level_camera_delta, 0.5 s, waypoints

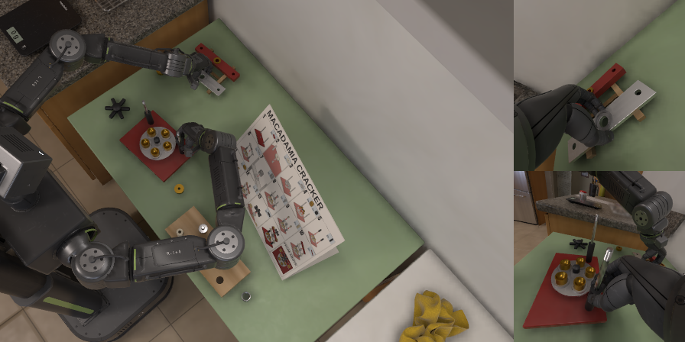R -162 1469 591, -43 89 -15, -36 -2 93, 11, tips 13 26 104, 21 50 105, 4 51 105, -9 36 47, -18 35 43. L -112 1528 858, 0 100 0, -67 0 -75, 31, tips 12 -14 104, 20 -58 105, 5 -58 105, -8 -35 48, -18 -34 43. Base. Camera 1550, 4 94 33, 100 -4 0

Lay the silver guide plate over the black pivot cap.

R503496501500500500504t500499500i500502500m500502500r500499500l500500500 L484454465500500500485t502481496i499512497m500508498r500500500l500499500 B500500500
